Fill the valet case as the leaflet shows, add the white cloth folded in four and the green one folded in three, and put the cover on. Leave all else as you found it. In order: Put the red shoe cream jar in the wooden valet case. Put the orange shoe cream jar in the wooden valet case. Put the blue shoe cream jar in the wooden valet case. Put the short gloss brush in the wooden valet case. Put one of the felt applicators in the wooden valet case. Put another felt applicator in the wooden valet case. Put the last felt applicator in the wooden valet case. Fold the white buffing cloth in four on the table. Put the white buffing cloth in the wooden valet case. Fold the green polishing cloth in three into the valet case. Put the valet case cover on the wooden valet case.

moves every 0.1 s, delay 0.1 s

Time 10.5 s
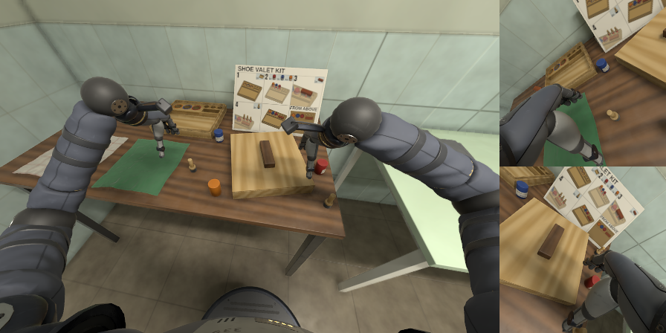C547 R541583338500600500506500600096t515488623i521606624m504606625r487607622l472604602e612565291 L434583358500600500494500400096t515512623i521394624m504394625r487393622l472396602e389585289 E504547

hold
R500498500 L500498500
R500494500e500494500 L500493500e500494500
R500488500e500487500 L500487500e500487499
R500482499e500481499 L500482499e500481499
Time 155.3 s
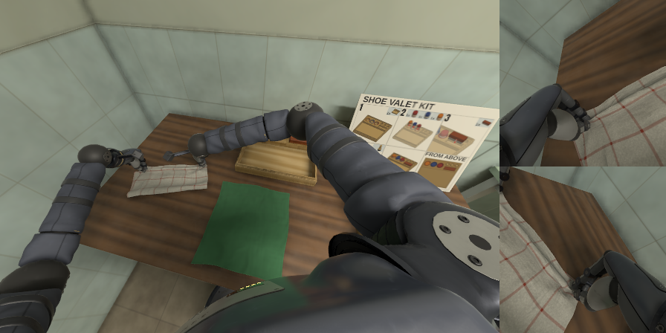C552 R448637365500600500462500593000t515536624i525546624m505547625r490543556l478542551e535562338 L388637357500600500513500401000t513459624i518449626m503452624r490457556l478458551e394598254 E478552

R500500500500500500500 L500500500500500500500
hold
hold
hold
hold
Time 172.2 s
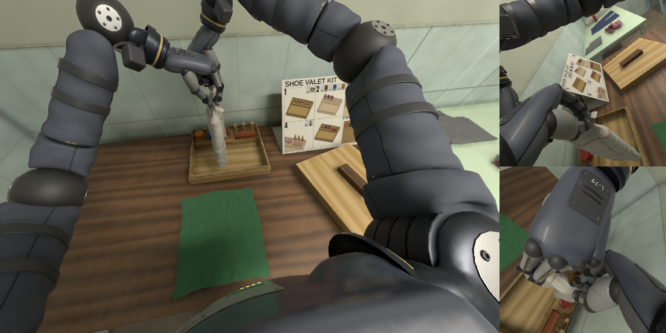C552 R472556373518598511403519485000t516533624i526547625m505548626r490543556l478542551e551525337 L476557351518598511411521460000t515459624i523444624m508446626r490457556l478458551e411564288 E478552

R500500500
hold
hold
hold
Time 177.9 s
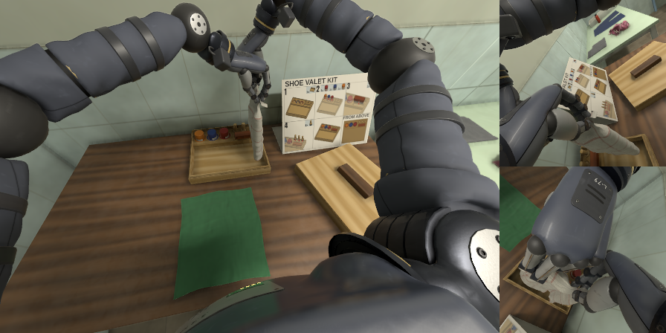C552 R502561386519597512403521484000t516533624i526547625m505548626r490543556l478542551e571531336 L506561364520597512412523459000t515459624i523444624m508446626r490457556l478458551e423527291 E478552

hold
hold
hold
hold
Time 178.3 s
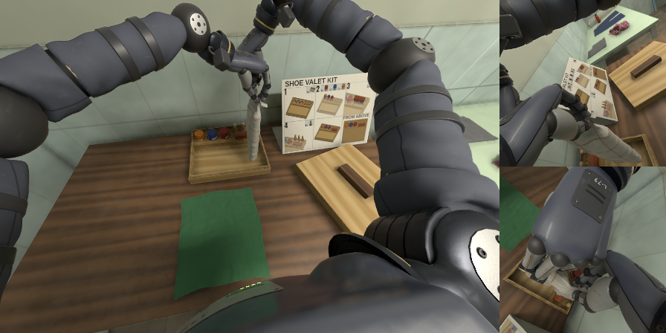C552 R502561386519597512403521484000t516533624i526547625m505548626r490543556l478542551e571531336 L506561364520597512412523459000t515459624i523444624m508446626r490457556l478458551e423527291 E478552

hold
hold
hold
hold
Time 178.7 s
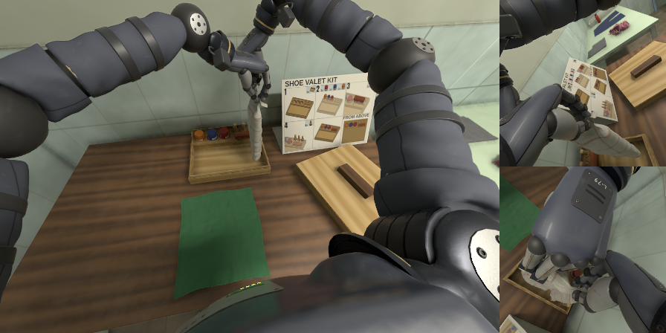C552 R502561386519597512403521484000t516533624i526547625m505548626r490543556l478542551e571531336 L506561364520597512412523459000t515459624i523444624m508446626r490457556l478458551e423527291 E478552

hold
hold
hold
hold
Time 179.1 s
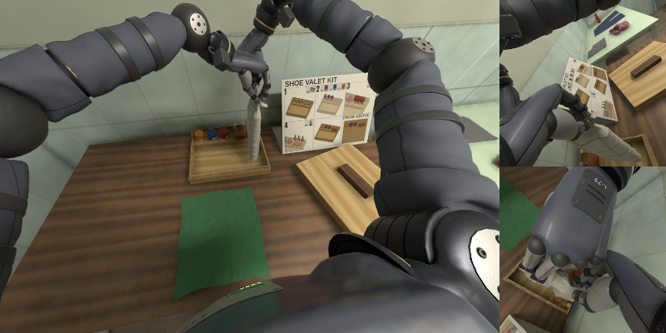C552 R502561386519597512403521484000t516533624i526547625m505548626r490543556l478542551e571531336 L506561364520597512412523459000t515459624i523444624m508446626r490457556l478458551e423527291 E478552

hold
hold
hold
hold
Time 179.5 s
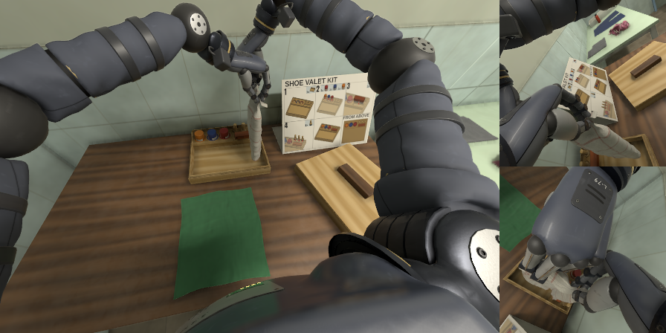C552 R502561386519597512403521484000t516533624i526547625m505548626r490543556l478542551e571531336 L506561364520597512412523459000t515459624i523444624m508446626r490457556l478458551e423527291 E478552

hold
R499510500 L500511499
R498521500e503507501 L499522499
R490527499e500509502 L491527498
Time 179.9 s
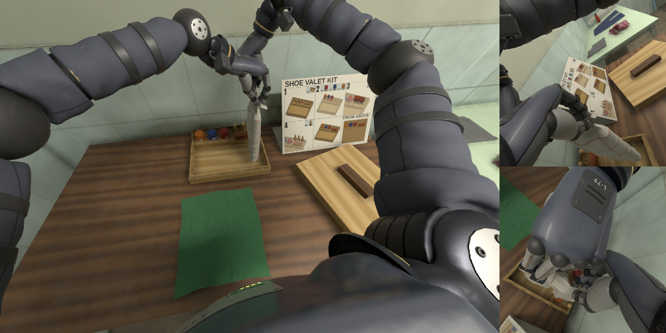C552 R502565386519597512403521484000t516533624i526547625m505548626r490543556l478542551e571532336 L506565364519597512412523459000t515459624i523444624m508446626r490457556l478458551e422529292 E478552

R481526497e494508503 L482526496
R473522495 L473522494
R468517494 L468517493e474509491
R466515494 L466515493e474506489
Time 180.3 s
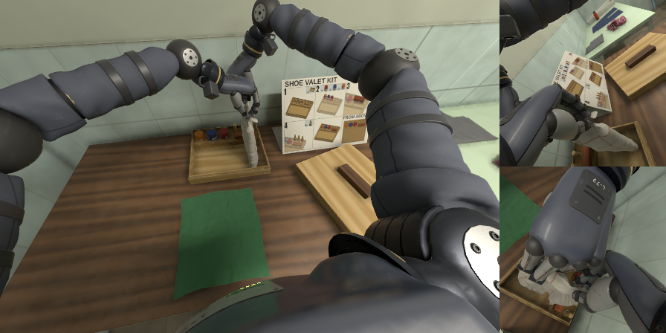C552 R492575384519597512404521484000t516533624i526547625m505548626r490543556l478542551e566536338 L496575362520597512412523459000t515459624i523444624m508446626r490457556l478458551e412534289 E478552

R467514494 L467515494
R468515495 L468515494
R468515495 L468515494
R470518494 L470519494
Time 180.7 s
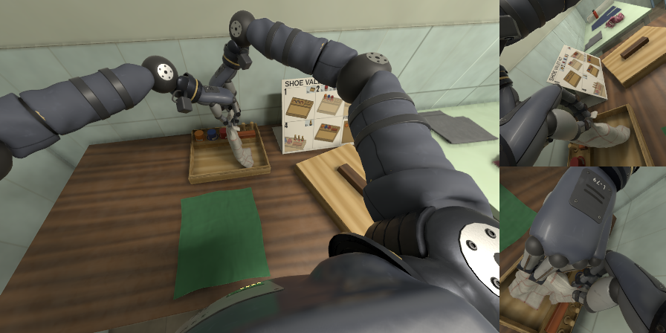C552 R477582381519597512404521484000t516533624i526547625m505548626r490543556l478542551e556538339 L481582359520597512412523459000t515459624i523444624m508446626r490457556l478458551e401539283 E478552

R473522495e479507502 L473522494
R477527496e482507501 L477526495
R479529497e482511501 L479529496
R480530497 L480531496
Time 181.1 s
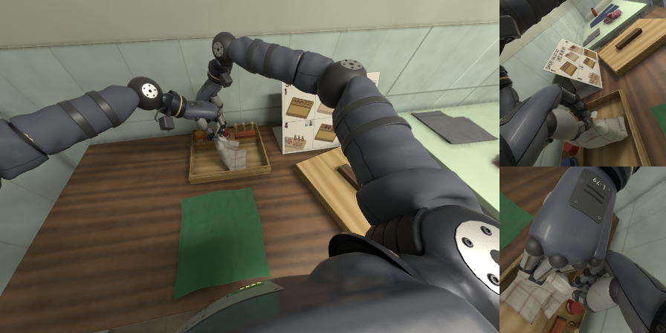C552 R468591380519597512404521484000t516533624i526547625m505548626r490543556l478542551e549541340 L472591358520597512412523459000t515459624i523444624m508446626r490457556l478458551e396544280 E478552

R481530497 L480530496e491515493
R480530497 L480530496
R481529497 L481530496
R486529497 L485530497
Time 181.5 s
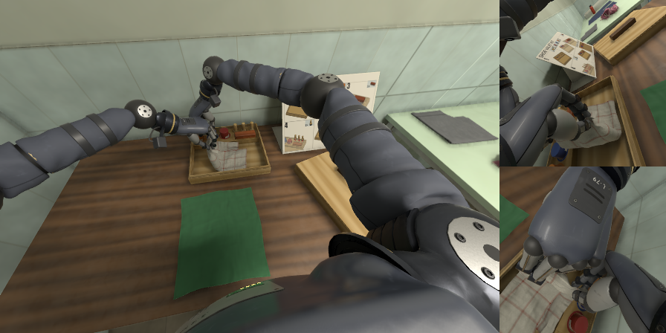C552 R458606378519597512404521484000t516533624i526547625m505548626r490543556l478542551e539549339 L462606356520597512412523459000t515459624i523444624m508446626r490457556l478458551e390554275 E478552

R494528499 L493528499
R511523503 L510523502
R526518505 L527518504e516506513
R534516506 L535516506e521504517
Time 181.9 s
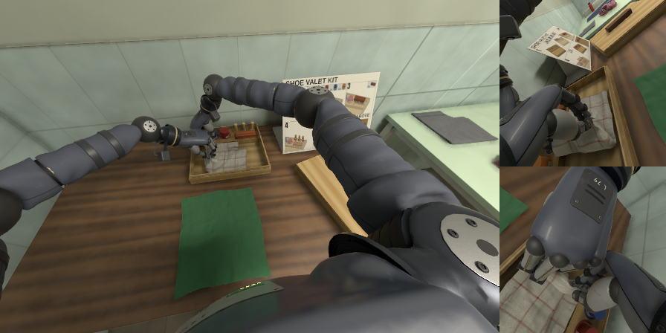C552 R460616378519597512404521484000t516533624i526547625m505548626r490543556l478542551e539554339 L463616356520597512412523459000t515459624i523444624m508446626r490457556l478458551e392560275 E478552

R535515506 L535516505e522504517
R534515506 L533516505
R532515506e526505499 L533515505
R532515506e525503498 L533515505
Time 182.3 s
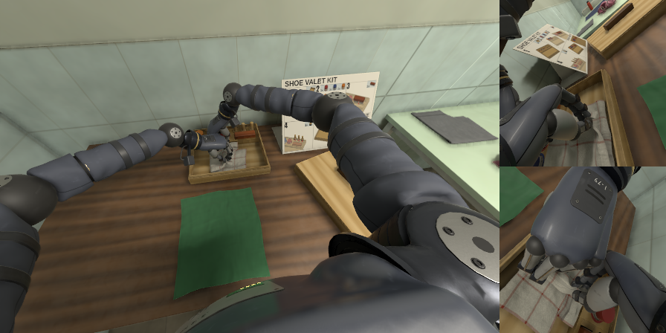C552 R475624381519597512403521484000t516533624i526547625m505548626r490543556l478542551e554558339 L479624359519597511412522459000t515459624i523444624m508446626r490457556l478458551e403563283 E478552

R531514506 L531514505
R525513504 L525514504
R517512503 L518513503
R508514502 L509514501
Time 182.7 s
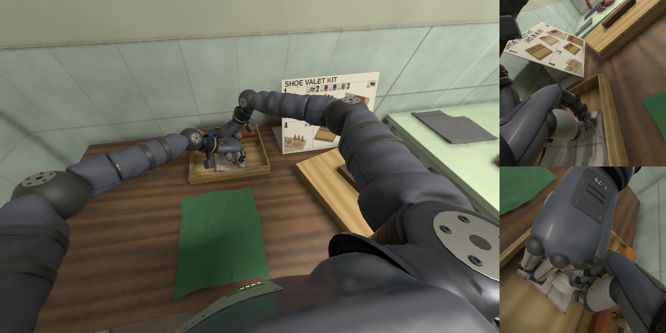C552 R485630382519597512403521484000t516533624i526547625m505548626r490543556l478542551e561561338 L489630361519597511411522459000t515459624i523444624m508446626r490457556l478458551e411567287 E478552

R502514501 L502514500
R500509500 L500509500
hold
L501500499
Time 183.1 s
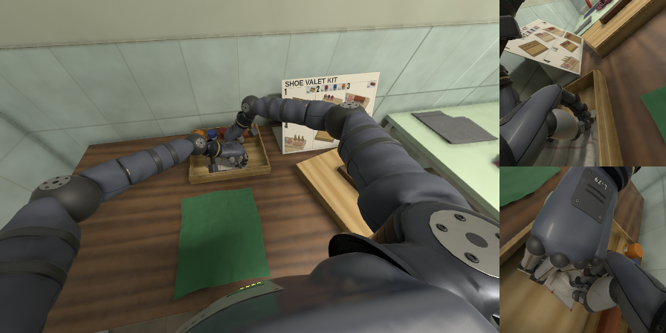C552 R486634383519597512403521484000t516533624i526547625m505548626r490543556l478542551e561563338 L490634361519597512412522459000t515459624i523444624m508446626r490457556l478458551e413570287 E478552

hold
hold
Rt502527489i494489495m499487492 L501500500i499508497
Rt501520493i496495498m500494495r500499502l500499501 Lt502483492i499503498m498508495r500501502l500500501
Rt499506498i498508501m501508498r500499503l501499503 Lt500500498i500496500m498496498r500501504l500501503
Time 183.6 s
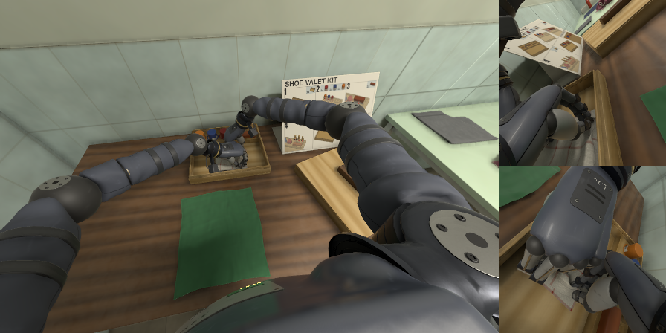C552 R486634383519597512403521484000t517533624i526547625m506548626r490543556l478542551e561563338 L490634361519597512412522459000t515459624i523444624m508446625r490457556l478458551e413570287 E478552

Rt498495500i499519502m500517499r500498508l501497506 Lt500512500i501490501m499488500r500503507l501502507
Rt498493500i499516500m500517500r500498507l501498507 Lt500515501i501490502m499488501r500502507
Rt499491501i499515499 Lr500501505l500501504
Rt500496500i499509498r500499503 Lt500505500i500498500
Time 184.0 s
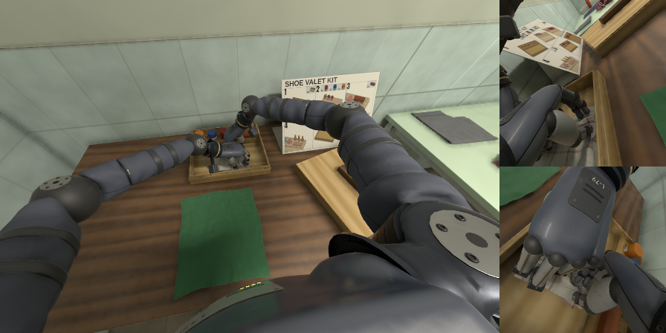C552 R486634383519597512403521484022t515528624i524564625m506566625r490541564l479539559e561563338 L490634361519597511412522459023t515472624i524434626m506434625r490460564l479461558e413570287 E478552

Rt500499500i500503499m500501500 Lr500500502l500500501
R500498500m500499500r500500501 L500497500r500500501
R500488500i500499501 L500488500m500501499
R500476499500501500500t501505499i500501500 L498477499
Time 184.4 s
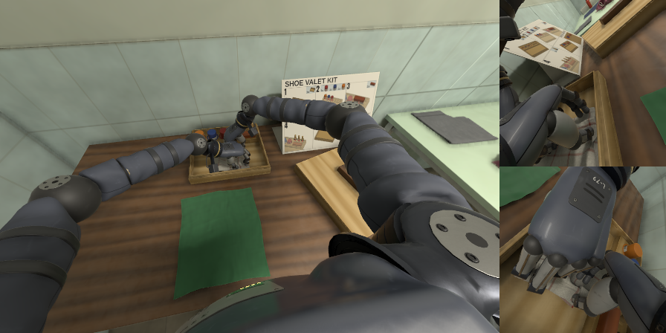C552 R486632383519597512404521484025t515527624i524567625m506566625r490540566l479539559e561562338 L490632360519597512412522459024t515473624i524434625m506433625r490460566l478461559e412569287 E478552

R501465494500506501500t501512498i499498500m500496499r500500498l500501498 L493467492500499501500e484472499
R502459489499511501500t500499500i500499500m500500501r500500501l500500501 L486461484499499502500e476462495
R503461485499515502500m500501501r500500501l500500501 L479463475498498502500e470457489
R504468483499518502500r500500501e523478496 L472470469497496503500e466458482
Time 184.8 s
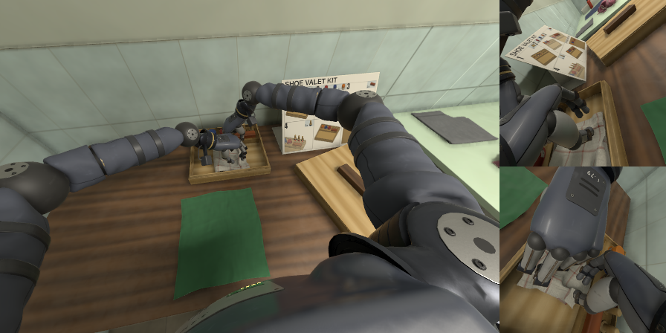C552 R487616379519598509402519498021t515530624i523566625m506565626r490540566l479539560e569553338 L484617354517598511412520457024t515473624i524434625m506434625r490460566l479461559e402554285 E478552

R504471483499519503500m500501500 L466478467497494503500e466462476
R503471483499518503500 L462486467497493503500e467467472
R504474482499518503500 L459497468497491503500e470472470
R504476481499519503500 L457505471497490502500e474477470
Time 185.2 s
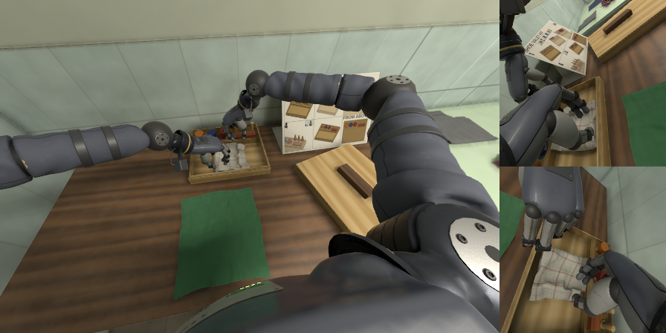C552 R489604371516599503404514525024t515527624i523566625m507566626r490540566l479539560e578545335 L468611340511599509417514447024t515473624i524434625m506434625r490460566l479461559e388539273 E478552

R505480478499519502500 L457509472497489502500e476481469
R506484475500519502500 L457510473498489502500
R506490471500519503500 L456511472498489502500e476498465
R506495469500519503500 L457511473497489503500e473511460
